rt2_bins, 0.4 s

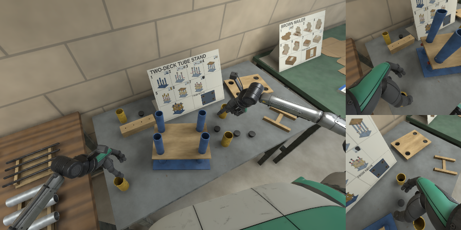R 513 -380 143, 29 49 -82, 24 -87 -44, 62, tips 15 8 124, 23 85 126, 7 85 125, -10 40 66, -21 40 59. L 480 142 134, -37 -36 -86, -93 23 30, 61, tips 15 -9 124, 24 -85 126, 7 -85 125, -10 -40 66, -22 -40 60. Base. Camera 164 43 770, 56 -25 -79, -45 -89 -4

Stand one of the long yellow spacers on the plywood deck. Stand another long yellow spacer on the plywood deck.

0 163 85 113 72 100 174 91 128 128 128 128 128 128 128 128 128 128 128 128 128 128 128 110 156 117 113 88 103 91 128 128 128 128 128 128 128 128 128 128 128 128 128 128 128 128 128 128
